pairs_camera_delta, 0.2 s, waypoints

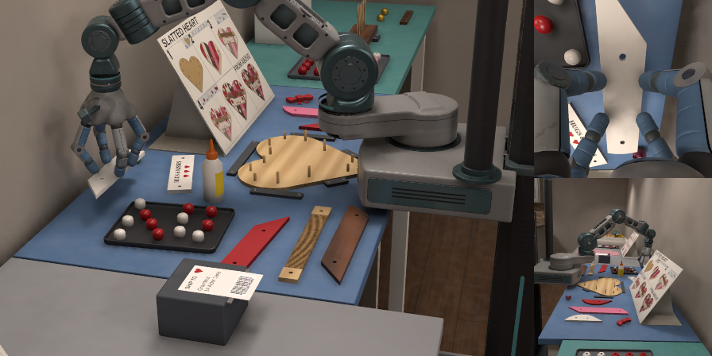R -313 -31 1780, 1 91 41, -48 -36 80, 56, tips 0 -38 155, 37 0 156, 0 37 156, -38 0 156. Base. Camera 783, -1 -91 -41

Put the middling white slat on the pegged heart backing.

position x=+146 y=-105 z=-8 rotation rx=-0.6 ry=-34.1 rz=-15.6 grip=-15 thumb thumb_x=+0 thumb_y=+24 thumb_z=-9 index index_x=-37 index_y=+0 index_z=-18 middle middle_x=+0 middle_y=-37 middle_z=-18 ring ring_x=+38 ring_y=+0 ring_z=-18
